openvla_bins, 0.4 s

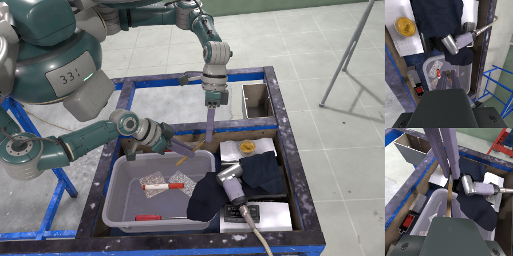R -8 68 881, 68 36 64, 30 65 -69, 9. L 47 23 863, -7 93 36, -5 36 -93, 11. Camera 850, -11 -70 -70

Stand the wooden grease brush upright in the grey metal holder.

128 128 128 128 128 128 127 128 128 128 128 128 128 0
